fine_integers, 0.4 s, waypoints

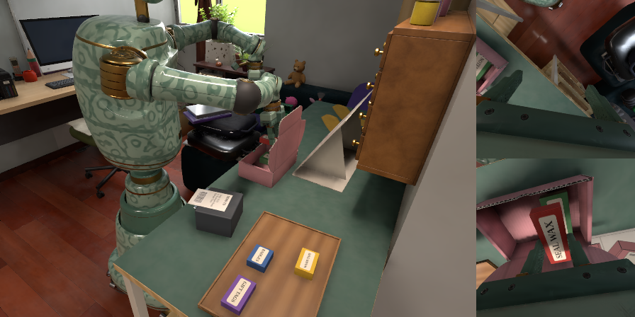R 513 3 114, 17 -12 -98, 56 83 -1, 39. L 438 264 197, 0 0 -100, 0 100 0, 110. Base. Camera 348 -989 629, 2 86 -52, 100 -1 2
51301,250,11401,8569,28170,-985,3917,43782,26361,19689,13,-31409,0,11000,0,0,0

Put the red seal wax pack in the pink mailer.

52056,716,11180,8527,28115,-846,2928,43773,26249,19697,3,-31413,1,11000,28,-19,4
